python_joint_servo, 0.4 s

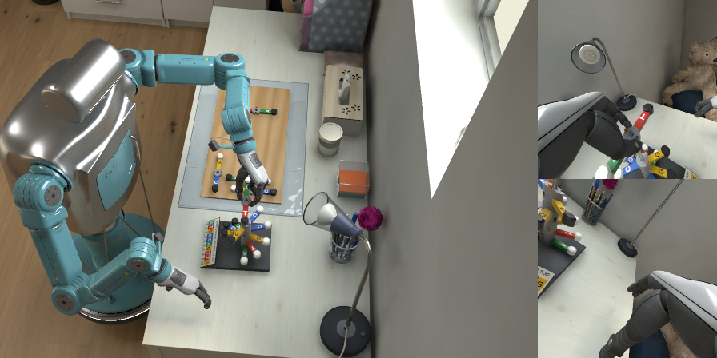R joints 29 27 -8 128 23 -103 22, 492 -263 118, 0 0 -100, 100 0 0, 96, tips 15 -12 123, 21 106 124, 4 106 125. L joints 97 26 -71 97 70 -68 64, 565 -8 282, -11 -41 -91, -97 26 0, 13, tips 15 -27 124, 15 -66 125, 7 -44 63. Torso joints 236. Base. Camera 877 -816 1630, -17 54 -82, 94 34 3
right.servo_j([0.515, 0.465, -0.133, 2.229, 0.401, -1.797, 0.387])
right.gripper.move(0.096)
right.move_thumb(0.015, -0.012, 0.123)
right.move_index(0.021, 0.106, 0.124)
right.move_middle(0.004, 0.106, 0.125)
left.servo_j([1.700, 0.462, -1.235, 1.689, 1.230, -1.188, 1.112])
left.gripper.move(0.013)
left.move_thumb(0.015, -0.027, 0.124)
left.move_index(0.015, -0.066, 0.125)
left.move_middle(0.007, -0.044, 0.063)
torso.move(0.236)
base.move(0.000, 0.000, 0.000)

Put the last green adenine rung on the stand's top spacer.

left.servo_j([1.569, 0.484, -1.283, 1.723, 1.104, -1.094, 1.131])
left.gripper.move(0.000)
left.move_thumb(0.017, -0.046, 0.118)
left.move_index(0.018, -0.048, 0.119)
